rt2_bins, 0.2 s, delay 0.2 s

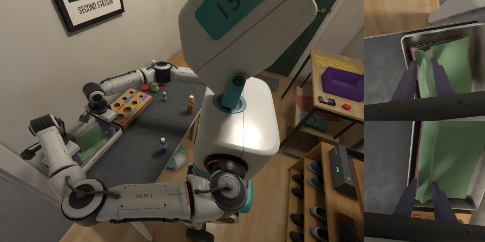R 584 -11 60, 10 -2 -99, 97 -23 11, 31. L 628 173 61, 10 -2 -99, 97 -23 11, 31. Base. Camera 137 394 728, 12 -65 -75, -97 -24 5

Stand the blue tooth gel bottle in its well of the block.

0 128 128 133 128 128 128 193 128 128 132 128 128 128 194 128 128 128
